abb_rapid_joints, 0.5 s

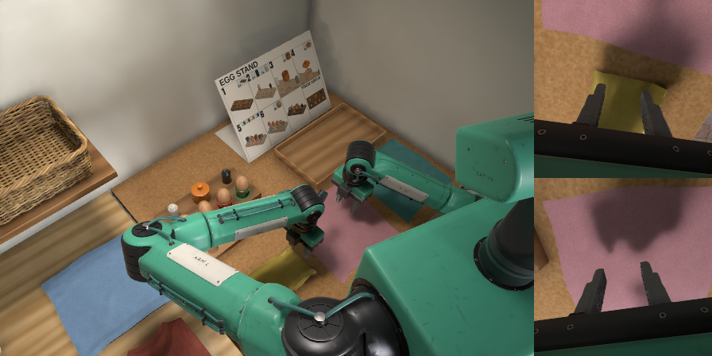R joints 29 22 -44 108 -143 111 -59, 497 -119 64, 1 0 -100, -94 -35 -1, 44. L joints 69 31 -101 116 64 -80 19, 423 77 62, -1 1 -100, -94 -34 1, 44. Torso joints 719. Base. Camera -40 390 1070, 56 -26 -79, -41 -91 1
T_ROB_R: MoveAbsJ [28.9,21.7,-44.4,107.9,-143.0,110.8,-58.6], vmax, fine, tool0;
T_ROB_R: g_MoveTo 44.0;
T_ROB_L: MoveAbsJ [69.0,31.0,-100.8,116.1,64.3,-79.6,19.1], vmax, fine, tool0;
T_ROB_L: g_MoveTo 43.7;
Set_torso [719.1];
Set_base [0.0,0.0,0.0];

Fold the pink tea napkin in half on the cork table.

T_ROB_R: MoveAbsJ [29.0,21.6,-44.5,107.7,-143.1,110.8,-58.6], vmax, fine, tool0;
T_ROB_L: MoveAbsJ [69.0,31.1,-100.8,116.1,64.3,-79.5,19.0], vmax, fine, tool0;
Set_base [1.6,-28.0,-4.8];
